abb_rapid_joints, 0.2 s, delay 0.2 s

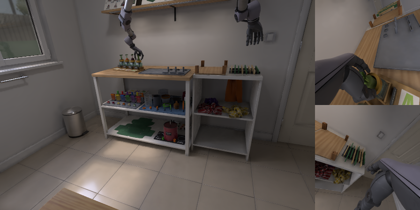R joints -42 68 107 27 -23 42, 354 -517 1131, 0 0 -100, 100 0 0, 96, tips 15 -12 123, 26 105 124, 5 106 125, -16 106 122, -40 102 103. L joints 5 47 44 91 -57 -83, 327 613 990, -7 0 -100, -86 50 6, 47, tips 15 -16 124, 23 -77 125, 5 -77 125, -11 -40 64, -27 -38 57. Torso joints 784. Base. Camera -955 -887 1206, 66 65 -37, 68 -73 -6
T_ROB_R: MoveAbsJ [-42.1,67.6,106.6,26.6,-23.0,42.4], vmax, fine, tool0;
T_ROB_R: g_MoveTo 96.0;
T_ROB_R: Set_thumb [15.0,-12.1,123.1];
T_ROB_R: Set_index [25.9,105.4,124.4];
T_ROB_R: Set_middle [5.0,106.3,125.3];
T_ROB_R: Set_ring [-16.1,106.2,121.7];
T_ROB_R: Set_little [-39.7,102.0,103.2];
T_ROB_L: MoveAbsJ [5.1,46.5,44.5,90.8,-57.4,-83.2], vmax, fine, tool0;
T_ROB_L: g_MoveTo 46.5;
T_ROB_L: Set_thumb [14.9,-15.8,124.1];
T_ROB_L: Set_index [23.2,-77.4,125.0];
T_ROB_L: Set_middle [5.0,-77.2,125.0];
T_ROB_L: Set_ring [-11.4,-40.0,63.6];
T_ROB_L: Set_little [-27.2,-38.2,57.0];
Set_torso [783.5];
Set_base [0.0,0.0,0.0];

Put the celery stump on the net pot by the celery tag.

T_ROB_R: MoveAbsJ [-42.0,67.4,106.7,26.7,-23.1,42.2], vmax, fine, tool0;
T_ROB_L: MoveAbsJ [-7.0,54.1,62.6,95.4,-53.7,-70.7], vmax, fine, tool0;
T_ROB_L: g_MoveTo 45.5;
T_ROB_L: Set_thumb [14.7,-16.7,124.8];
T_ROB_L: Set_index [23.4,-77.4,125.4];
T_ROB_L: Set_middle [5.0,-77.6,125.0];
T_ROB_L: Set_ring [-11.4,-39.9,65.9];
T_ROB_L: Set_little [-27.1,-37.8,59.5];
Set_base [-0.1,0.2,0.0];
